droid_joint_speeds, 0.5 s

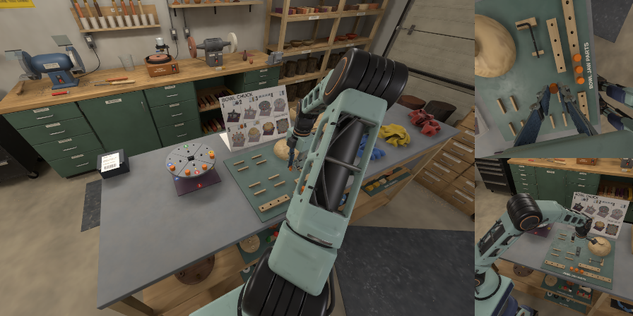R joints 56 43 19 89 -17 50 56, 430 -381 111, 0 -1 -100, -100 -5 0, 21. Torso joints 454. Base. Camera -5 99 716, 66 -31 -68, -43 -90 0

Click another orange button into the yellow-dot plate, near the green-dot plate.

[-0.49, 0.00, 0.01, -0.17, 0.04, 0.17, 0.37, 0.93, 0.000, 0.000, 0.000, 0.000]
